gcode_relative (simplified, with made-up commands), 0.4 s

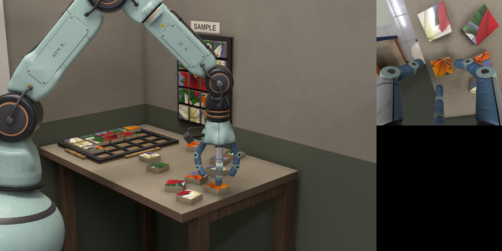R 378 -282 53, 0 0 -100, 67 74 0, 72, tips 0 -44 147, 38 22 147, -38 22 147. Base. Camera -568 -1231 542, 64 72 -26, 75 -67 -1

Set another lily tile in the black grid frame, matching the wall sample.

G91 G1 X0.6 Y-0.1 Z-27.2 A0.0 B0.0 C0.0 S63.5
M100 (thumb) 0.0 5.6 0.0
M100 (index) -4.3 -2.5 0.0
M100 (middle) 4.3 -3.1 0.0
